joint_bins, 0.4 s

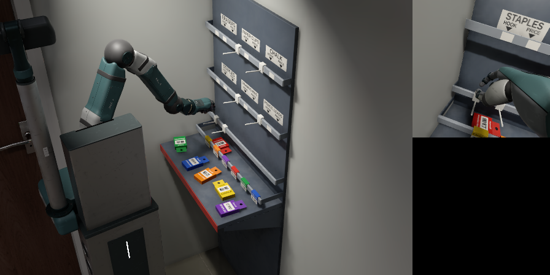R joints 77 22 127 -29 31, 218 -541 160, 40 -34 -85, -20 -94 28, 0, tips 23 57 117, 21 91 125, 6 43 74. Torso joints 603. Base. Camera -1371 350 1287, 72 -40 -57, -51 -86 -3

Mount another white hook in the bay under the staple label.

131 145 109 129 128 0 128 128 128 128 128 128 128 128 128 128 128 128 128
